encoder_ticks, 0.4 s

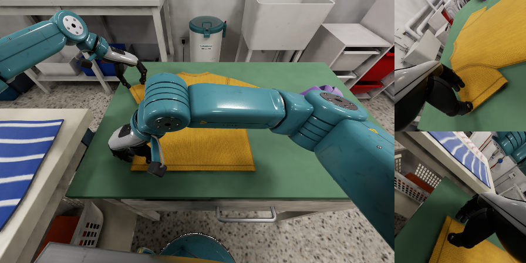R joints 91 -2 -81 105 -114 68 -160, 361 174 850, 0 0 -100, 8 100 0, 36, tips 15 21 124, 21 72 125, 4 73 125. L joints 99 48 -81 67 106 -61 -39, 663 289 850, 0 0 -100, -61 79 0, 36, tips 15 -21 124, 21 -72 126, 4 -73 125. Torso joints 165. Base. Head 6 54. Camera 206 7 1206, 58 6 -81, 10 -100 0
3081,2028,1127,3243,749,2819,224,36,15,21,124,21,72,125,4,73,125,3169,2590,1128,2811,3256,1349,1606,36,15,-21,124,21,-72,126,4,-73,125,165,0,0,2048,2112,2666

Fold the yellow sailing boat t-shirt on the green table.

3079,2028,1125,3241,747,2817,223,36,15,21,124,21,72,125,4,73,125,3165,2589,1128,2810,3256,1351,1604,36,15,-22,124,21,-72,125,4,-73,125,165,0,0,2048,2112,2666
